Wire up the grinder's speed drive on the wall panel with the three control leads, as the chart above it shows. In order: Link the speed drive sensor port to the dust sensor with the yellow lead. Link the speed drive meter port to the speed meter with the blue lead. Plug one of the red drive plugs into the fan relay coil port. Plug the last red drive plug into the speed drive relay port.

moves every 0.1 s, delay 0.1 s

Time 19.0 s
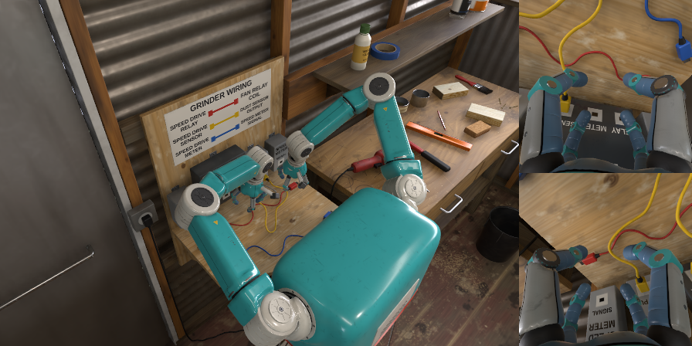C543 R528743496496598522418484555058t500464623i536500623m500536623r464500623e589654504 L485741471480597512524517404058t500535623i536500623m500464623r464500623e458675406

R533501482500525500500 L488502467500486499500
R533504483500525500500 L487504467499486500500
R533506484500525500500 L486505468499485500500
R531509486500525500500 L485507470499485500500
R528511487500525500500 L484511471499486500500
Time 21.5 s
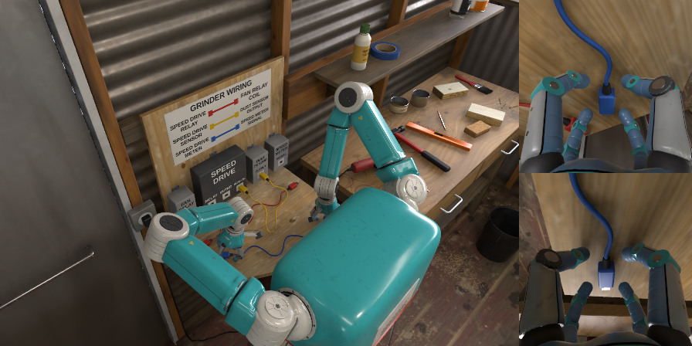C543 R560772479515597517492484598053t500467623i533500623m500533623r467500623e568654497 L469770440478597499573516434052t500533623i533500623m500467623r467500623e440685391

Rt500504500i496500500m500495500r505500500e505507508 Lt500496500i496500500m500505500r505500500
Rt500504500i496500500m500495500r505500500 L501499500t500496500i496500500m500505500r505500500
R501501501i496500500m500495500r505500500e505507507 L501500500t500496500i495500500m500505500r506500500
Rt500504501i496500500m500495500r505500500e506509509 Lt500496500m500505500r505500500
R501501500i496500500m500495500r505500500e505509508 L501500500t500496500i496500500m500505500r506500500
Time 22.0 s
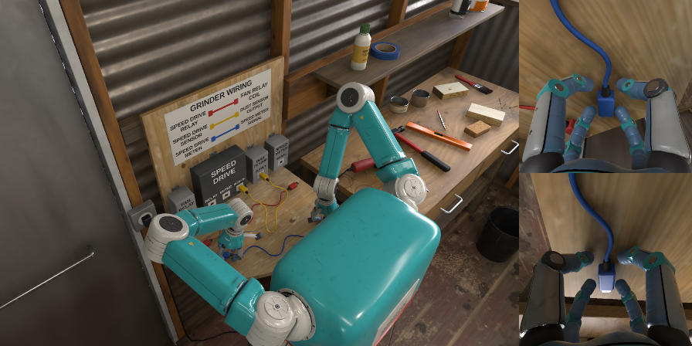C543 R560773479515597517493484598040t500473622i528500623m500527623r474500623e571658501 L468772440478598499574516434039t500526623i527500623m500474623r474500623e440686391

R501502501t500503501i496500500m500495500r505500500e504508507 Lt500496500i496500500m500505500r506500500
Rt500504500i496500500m500495500r505500500e504509507 L500501499t500496500i496500500m500505500r506500500
Rt500504501i496500501m500499500r501500500 Lt500496500i496500500m500500499r501500499
R500502502t500504501i496500501m500501500e503509506 Lt500496500i496500500m500500499
R500502501t500504500i496500500e505510507 Lt500496500i496500500
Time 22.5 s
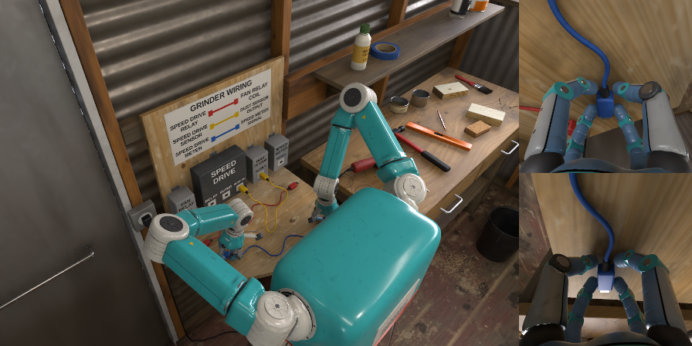C543 R560773479515597517492484598029t500480623i522500623m500522624r478500624e574661504 L469772440478597499574516434029t500520623i521500623m500478623r479500624e440686391

Rt500504500i495500500e504510507 Lt500496501i496500501
Rt500504500i495500500 L500501500t500496501i496500501
Rt500503501e503507505 Lt500501500i496500500
Rt500503501i496500501 L500501500t500498498i496500498m500505498r504500498
Rt500503498i493500497m500490496r510500496 Lt500491495i488500493m500515494r515500494
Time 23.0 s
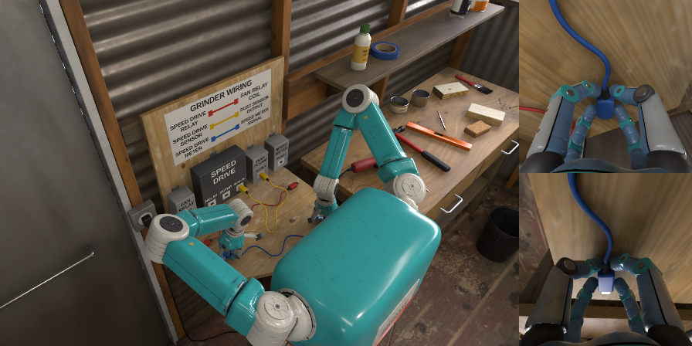C543 R560773479515597517492484598024t500486623i516500623m500524624r478500624e577664507 L469772440478598499574516434025t500515623i516500623m500477623r478500623e440686391

Rt500509494i484500491m500480491r519500491 Lt500485492i480500488m500523489r523500488
Rt500515490i476500484m500473485r526500485 Lt500484491i478500486m500524487r525500486
Ri478500485m500475486r524500486 Lt500487493i481500489m500521489r521500489
Ri479500486m500476487 Lt500491495i486500492m500516492r517500492
R500495501 L500495500i486500493
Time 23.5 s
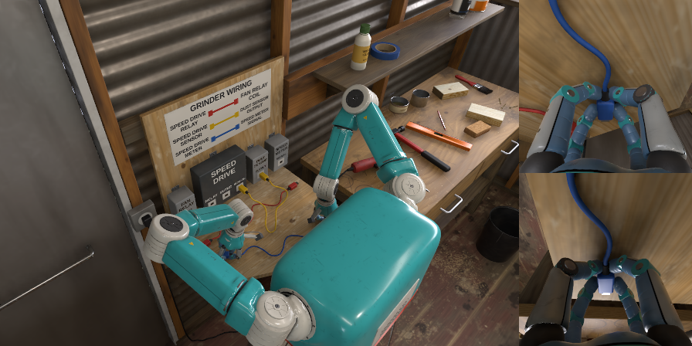C543 R560773479515597517492484598019t500488621i513500622m500520622r481500622e577665508 L469772440478597498574516434020t500513621i513500621m500480622r481500622e440687391

R497484504e516494502 L500488500
R493473509500498500500t500509495i485500492m500482492r517500492e526488502 L501480500500502500500
R490468515500493500500i486500492m500483492 L503473500500508500500
R487469518500486500500 L503470502500513500500
R486474519500479500500 L504472504500515500500
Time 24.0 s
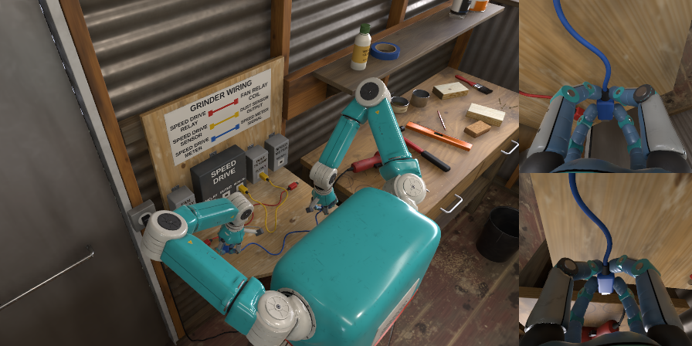C543 R556762484514597518485484598019t500488621i513500622m500520622r481500622e586659508 L469763440478597500568516428020t500513622i513500622m500480622r480500622e440682389

R487478520501475500500 L506474508500516501500
R487481521501474499500e521502503 L509476511500517501500
R488484521501474499500 L511479514500518500500e507488504
R489487523501474500500 L512482517500518500500m499516492
R488489523501473500500 L513486520500517500500m499516492
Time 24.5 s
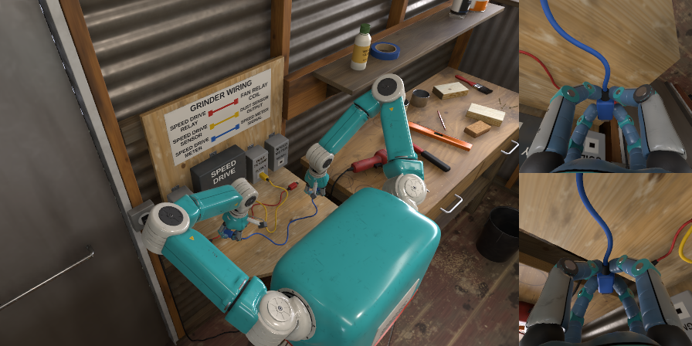C543 R548752496504597523442484580019t500488621i513500622m500520622r481500622e598656507 L473750446478597507541516410020t500513622i513500622m500480622r480500622e442674389

R489492522500473500500 L514490523501517500500m499516492
R490495522500473500500 L515493525501517500500m499516492
R491498522501474500500 L515496527501517500500m498516492
R492501521501474500500 L513500528501517500500m498516492
R492503520501473499500 L510505527500517500500m498516492
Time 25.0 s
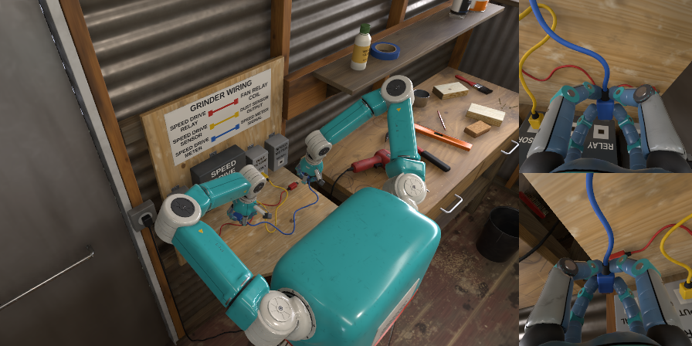C543 R542750509492597522411483542019t500488621i513500622m500520622r481500622e605659509 L481747460482597514511517402020t500513622i513500622m500480622r480500622e448675396

R493505518501475499500 L507509525500515500500m498517492
R493506514500478500500e502507503 L503511521501509500500m498517492
R494507511500484501500e498505502 L500511516t500491496m498517492
R493509510500492500500 L498509511m498517492
R494508508 L498506506m498516492
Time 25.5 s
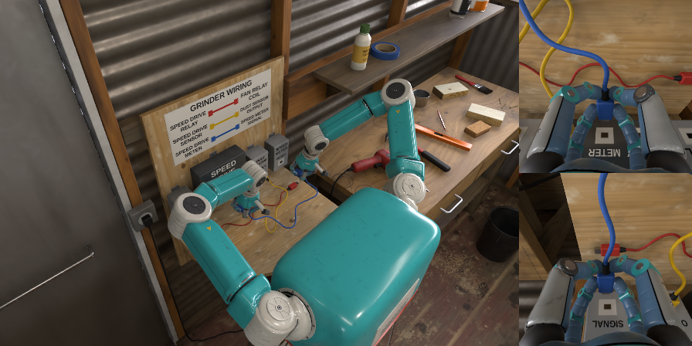C543 R538754517484597518402483505019t500488621i513500622m500520622r481500622e607663511 L483753472484597517493517402020t500513622i513500622m500480622r480500622e453682404

Lm498516492
Lm498517492
L501498499m498517492
Lm498517492
R500499500 Lm497517492
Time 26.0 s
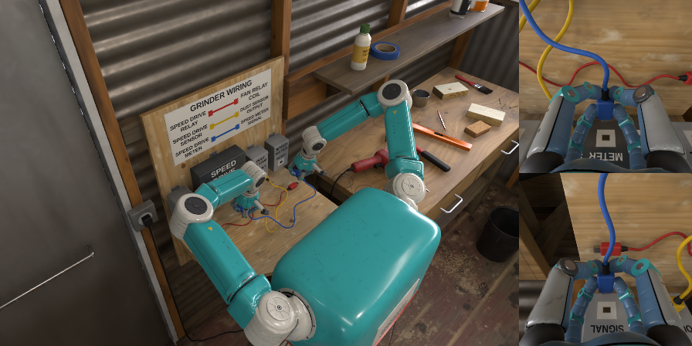C543 R537756519485597518401484505019t500488621i513500622m500520622r481500622e605664512 L482754473484597518493517402020t500513622i513500622m500480622r480500622e454683405

R496497504 L495496504499501499500m497517492
R489495510499500500500 L488493511498501498500m497517492
R485495515 L484494516498500498500t499491495m497517492
R485497516 L485497517t499491495m497517492
R488498513 L488498513t499491495m497517492
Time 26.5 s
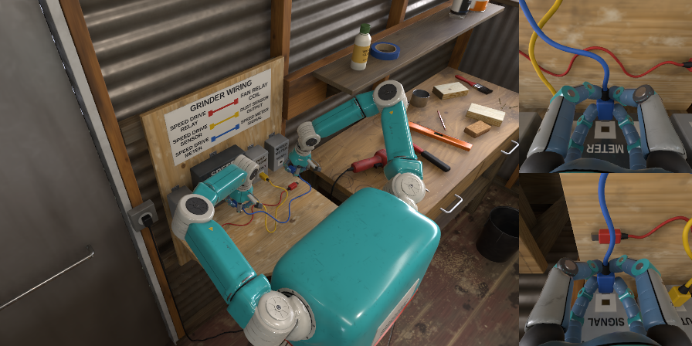C543 R531755524485597517401484505019t500488621i513500622m500520622r481500622e602665512 L477753479487598515493514401020t500513622i513500622m500480622r480500622e454685406

R492499510 L491499510t499491495m497517492
R493498507 L493498508t499491495m497517492r518499491
R494498506 L494498506t499491495i487499492m497517492
R496499505 L496499505t499491495i487499493m497517492
R496499504 L496499504i487499493m497517492
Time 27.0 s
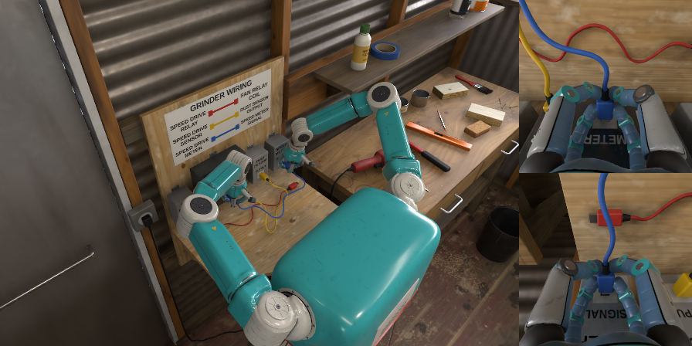C543 R527755529485597517401484505019t500488621i513500622m500520622r481500622e598667513 L472752484487598515493514401020t500513622i513500622m500480622r480500622e457687408

R497498503 L497498503m497517492r518499491
Rt500510494i483500490m501482491r518499491 L498498502t499490495i485499492m497519491r520499490
Rt500512493i481500488m501479489r521499489 Lt499488494i482499490m497521489r522499488
Rt500514492i479499486m501477488r523499488 Lt499486492i480499488m497523487r524499486
Rm501477487r523499487 Lt499486492m497523487r524499486
R497499504m501477487r523499487 L496498504t499486492m496523487r524499486
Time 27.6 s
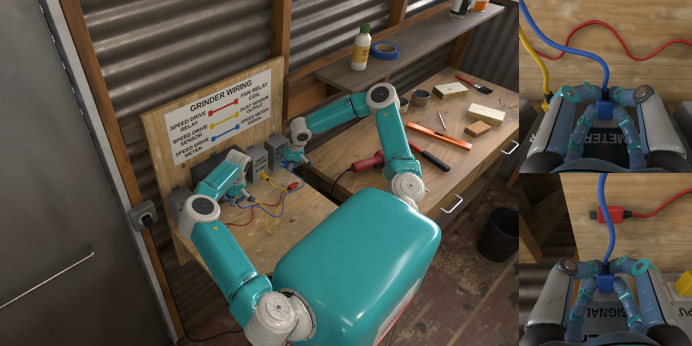C543 R526755530485597517401484505019t500488621i513500622m500520622r481500622e597668513 L472753485487598515493514401019t500513622i513500622m500480622r481500622e457688409

R494499507m501477487r523499487 L493498507i480499488m496524487
R492499508e492500499 L492499509i480499488m496524487
R491498510m501477488r523499488 L490498510t499486492m496523486r524499486
R491499510 L490498511t499486492m496523486r524499486
R492499509 Lt500485491i478500486m500523487r523500487
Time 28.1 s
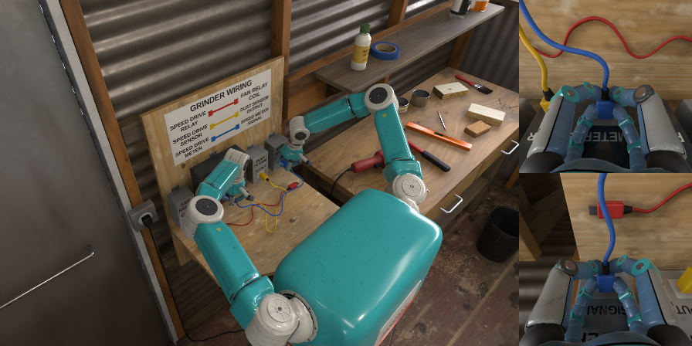C543 R525755532486598517401485505019t500488621i513500621m500520622r481500622e594668513 L471753486488598514493513401019t500513622i514500622m500480622r481500622e459689410

Rm500476487r524500486 L491498509502500501500
hold
hold
R497499504 L495498505
R499499500 L499498501
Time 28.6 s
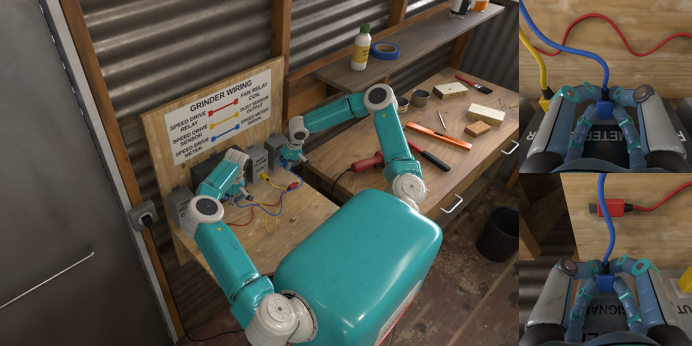C543 R525755532486598517401485505019t500488621i513500621m500520622r481500622e594668513 L470753486487598515492514401019t500513622i513500622m500480622r480500622e459690410

R501498499 L501498498
R502498497 L502498497
hold
Rt500508495i486500492m500483492r517500491 Lt500488493i482500489m500520489r520500489
Rt500510494i484500490m500480490r520500489 Lt500487492i480500487m500522488r522500488
Rt500512493i481500489m500478489r522500488 Lt500486492i479500487m500523487r524500487
R502498498t500510494i485500491m500482491r518500491 Lt500489494i484500490m500518491r518500491
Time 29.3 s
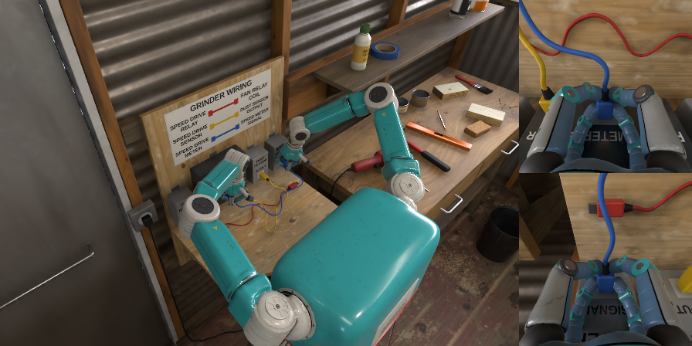C543 R525755532485597517401484505019t500488621i513500621m500520622r481500622e596667513 L471753486487598515493515401019t500513622i513500622m500480622r481500622e458688409

Rt500503499i495500498m500494498r506500498 L501498499t500496498i494500497m500506497r507500497
R501499499t500499500i501500500m500501500r499500500 L500498500t500501500i501500500m500499500r499500500
Rt500498500i502500500m500502500r498500500 Lt500502500i502500500m500498500r498500500
R501499500t500497500i503500500m500503500r497500500 Lt500503500i503500500m500497500r497500500
Rt500496500i504500500m500504500r496500500 Lt500504500i504500500m500496500r496500500
Rt500488501i512500501m500509500r490500500 Lt500513500i512500500m500490500r490500500
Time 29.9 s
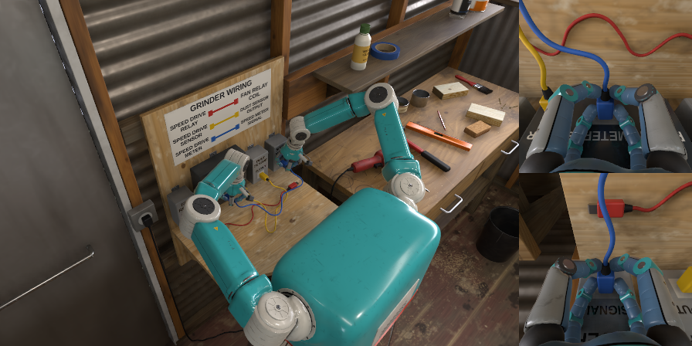C543 R525755532485597517401484505024t500485622i516500622m500523623r478500623e596668513 L471753486487598515493514401024t500515622i516500622m500478622r478500622e458689409

Rt500489501m500509500r492500500 Lt500511501i511500501m500488501r489500501
R500497499t500493501i507500501m500504500r498500500 L500497499t500506501i507500501m500490501r491500501
R501492497t500490500i511500500m500511500r493500500 L502489496t500509501i511500501m500483500r484500500
R504486494t500490500i510500500m500513500 L505480491t500509500i510500500m500482499r484500499
R508481487m500513500 L508476482499495500500t500508500r493500500e494477490
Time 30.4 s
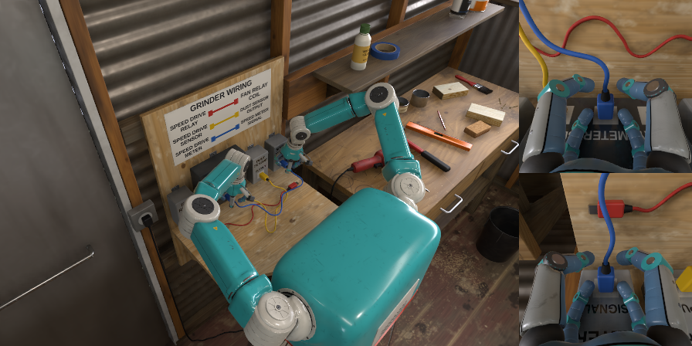C543 R525754531485597517401484505045t500473623i527500623m500531623r471500623e596667513 L471751485486598516493515401048t500528623i527500623m500466623r466500623e457687408

R510480480m500506500 L509478476499490500500m500499500r503500500e492478488
R509482476500503500500m500497500 L505483477500484500500i502500500m500508500r507500500e493482489
R506486474500506499500m500494500 L500490480500478500500m500510500r506500500e495488492
R502488472500508500500 L496493481499475500500m500507500
R499490470500509500500 L494494481499475501500
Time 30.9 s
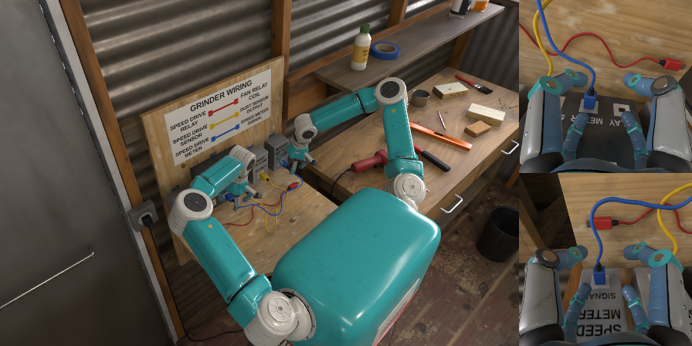C543 R529746522485597518402484508063t500464623i535500623m500540623r465500623e601661510 L474742476484598513511515402063t500535623i535500623m500459623r462500623e454677403

R497492469499508500500m500498500 L491496481500475501500
R495494469499508500500e485488492 L488498481500476500500
R492495470500508500500 L485500481500476500500
R490495470500507500500 L483501482500475501500
R490496470500507500500 L482503483499475501500
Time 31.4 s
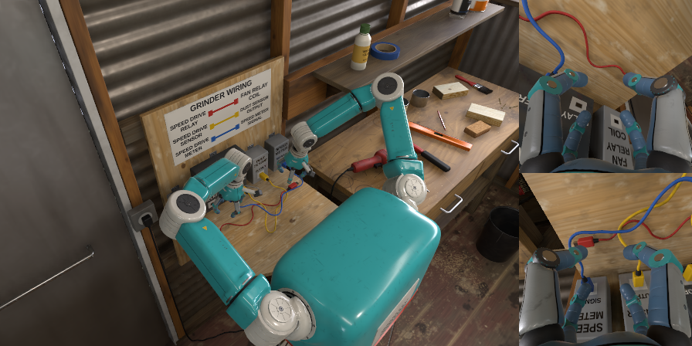C543 R527742506488597519404484524058t500464623i536500623m500536623r465500623e595654506 L469741465479598504555515418058t500535623i535500623m500464623r464500623e450674398

R489497471500507500500 L481506484499476500500
R486498472500507500500 L480510485500476500500
R485498472499508500500e472492486 L480512487500475501500
R485499472499508500500 L481515489500475501500
R485500474500508500500 L484517491500476501500
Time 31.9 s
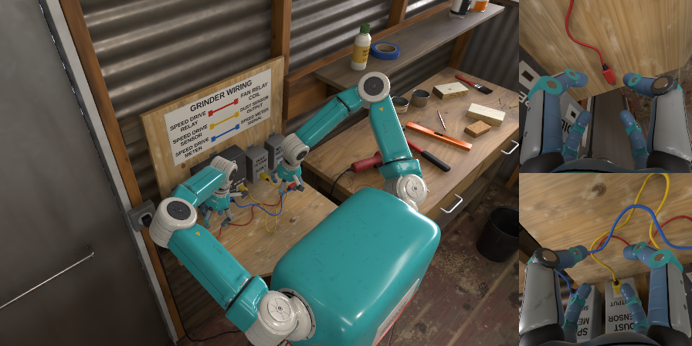C543 R520741489492597521409484538058t500464623i536500623m500536623r465500623e581650500 L457746456479598492589515456058t500535623i535500623m500464623r464500623e445675394

R486501477500508500500 L488518493500479500500
R488501481500508500500 L492517496500483500500e499508502
R492502487500507500500 L496516498500489501500
R495502493500505501500 L499512498500495501500
R499502496 L500507499
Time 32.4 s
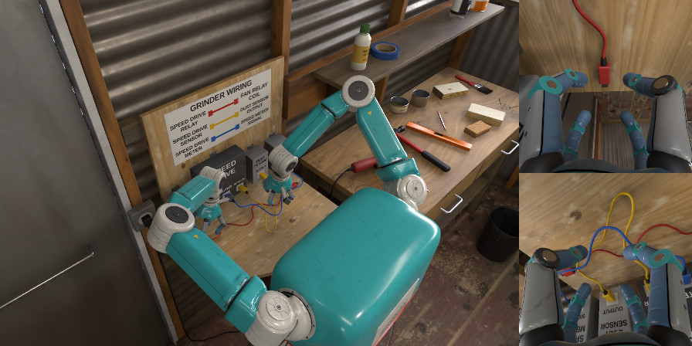C543 R512742479496597522416484551058t500464623i536500623m500536623r465500623e568649493 L450756453483597485598516490058t500535623i535500623m500464623r464500623e443680394

hold
hold
hold
L500505500
L500512501
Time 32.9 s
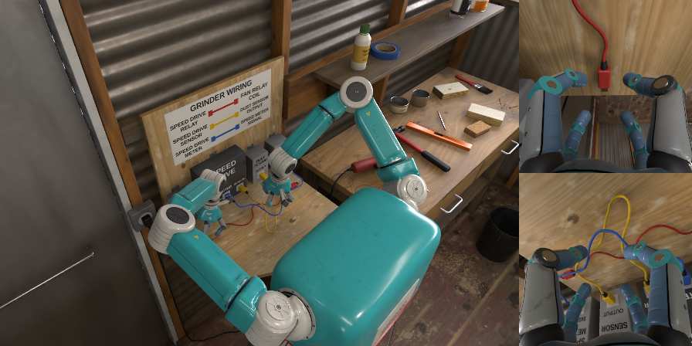C543 R512743478495597522417484553058t500464623i536500623m500536623r465500623e567649493 L450758453483597485598516491058t500535623i535500623m500464623r464500623e443681394

L500518501
L501519501
L501517500
L500513499t500496500i496500500m500503500r504500500
L500510499t500495500m500504500r505500500
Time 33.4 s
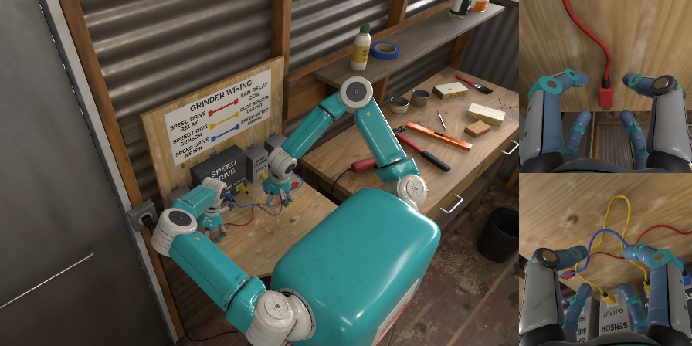C543 R512743478495597522417484553058t500464623i536500623m500536623r465500623e567649493 L450767453483597485598516491058t500535623i535500623m500464623r464500623e444687396

L501506499t500495500i496500500
L501502499t500495500i496500500m500504500r505500500
L501500499t500495500i496500500m500504500r504500500
Lt500495500i496500500m500504500r504500500
L501499500t500495500i496500500m500504500r504500500
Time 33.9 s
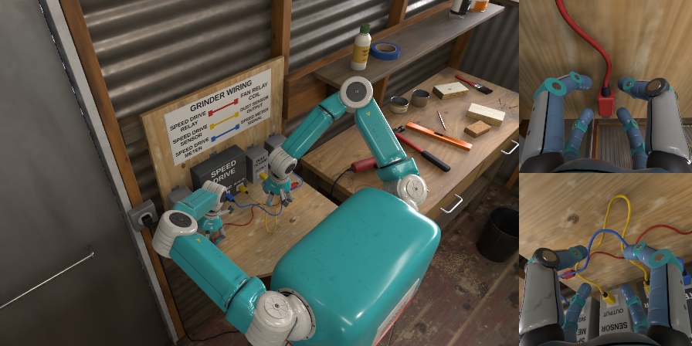C543 R512743478495597522417484553058t500464623i536500623m500536623r465500623e567649493 L450771453483597485598516491044t500527623i529500623m500470623r471500623e444689397

L501500500t500495500i496500500m500504500r504500500
Lt500495500i496500500m500504500r504500500
L500500499t500495500i496500500m500504500r504500500
Lt500495500i496500500m500504500r504500500
L500500499t500495500i496500500m500504500r505500500
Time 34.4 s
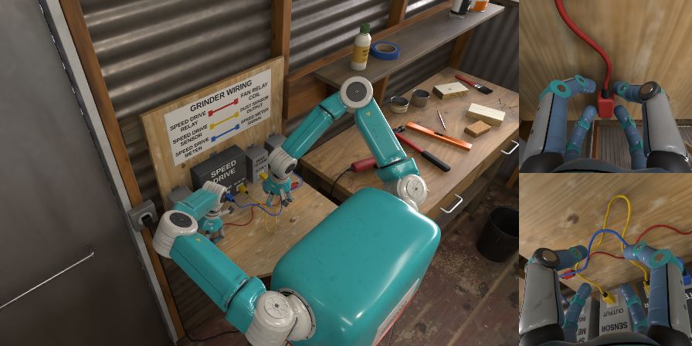C543 R512743478495597522417484553058t500464623i536500623m500536623r465500623e567649493 L450772453483597485598516491031t500520623i524500623m500475623r476500623e444690397

Lt500495500m500504500r505500500
L501500499t500496500i497500500m500504500r499500500
Lt500501500i497500501m500499500r499500500
Li496500501
L500501499i496500501
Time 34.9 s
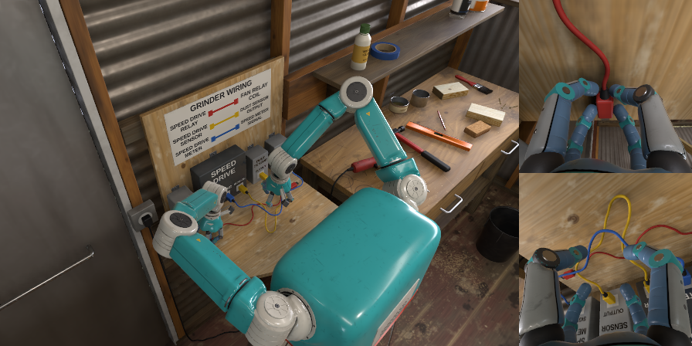C543 R512743478495597522417484553058t500464623i536500623m500536623r465500623e567649493 L450772453483597485598516491025t500515623i520500623m500477623r478500623e444690397

Lt500501500i496500500
Li495500500
Li495500500
Lt500497499i495500498m500505498r507500498
Lt500490496i487500493m500515494r517500493
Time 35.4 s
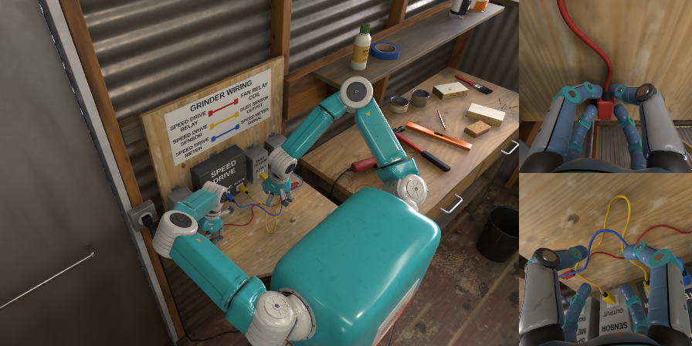C543 R512743478495597522417484553058t500464623i536500623m500536623r465500623e567649493 L450772453483597486598516491026t500516623i513500623m500476623r477500623e444690397

L500500499t500484492i479500486m500523489r525500487
R499498499500501500500 L499498498500499500500t500485491i478500485m500523488r525500486
R494498497 L495492491500497500500t500488493i481500488m500518491r520500489
R488499494500502500500 L490486481500495500500t500491495i485500491m500515493r516500492
R482500490500503500500 L483485466500494500500
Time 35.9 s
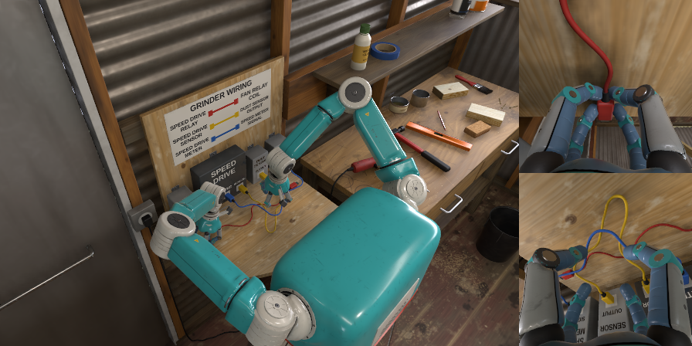C543 R511743478496597522417484554058t500464623i536500623m500536623r465500623e566650492 L449771452483597485598516493020t500513622i512500622m500480622r481500622e443689395

R477500488500504500500 L478488455500494500500
R475500487500505500500 L477492449500495500500e478483455
R476501488500505500500 L479495447500495500500
R477502488500505500500 L482495447500495500500
R476503488500505500500e478509484 L485495446499496500500
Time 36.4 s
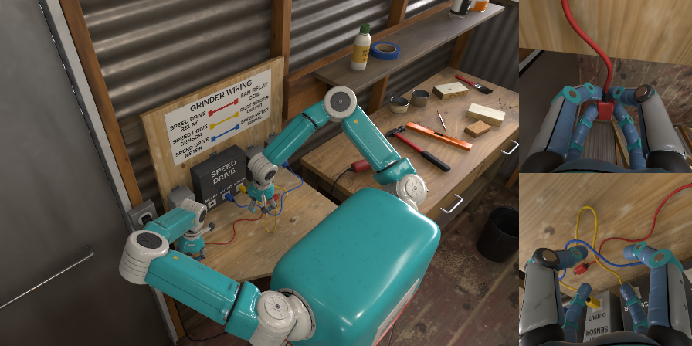C543 R497744471498597522422484561058t500464623i536500623m500536623r465500623e555654487 L437766425485597484599516504020t500513622i512500622m500480622r481500622e431681374

R475504488500506501500 L488495445499496500500
R476505488500506501500 L491495445500496500500
R478508489500507500500 L496494444500496500500
R479511490500508500500 L501494444499496500500
R480514490500508501500 L507493445499496500500e507492450
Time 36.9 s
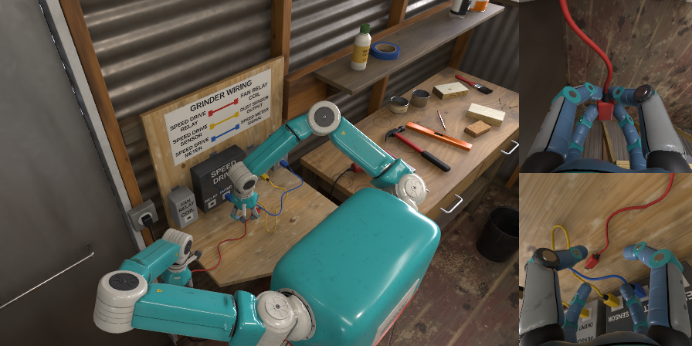C543 R484748466501597523430485570058t500464623i536500623m500536623r465500623e543660479 L432764395486598483598516512020t500513622i512500622m500480622r481500622e427677345

R483517491500508501500 L512492446499496500500
R488517494500505500500 L515492454500496500500r518500491
R493516496500502500500 L515493462m501515493r516501492
R497513498 L513494472499498499500m501515493
R499510500 L510496481m501515493
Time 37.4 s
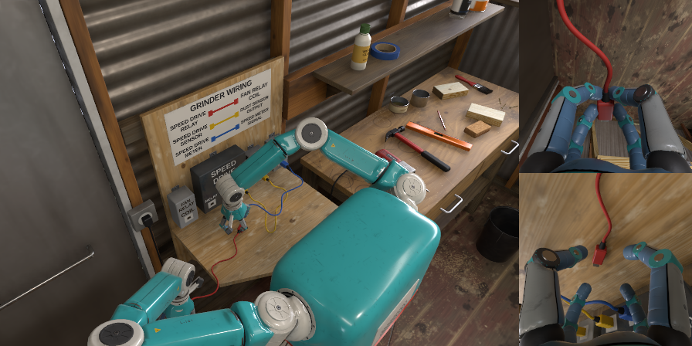C543 R476756462503597523437484576058t500464623i536500623m500536623r465500623e535670473 L438761371487598482597516517020t500513622i512500622m500480622r481500622e433675318

L506497490500499500500m501515493r516501492
Lm501515493r516501492
R501499499
Re500498498
hold
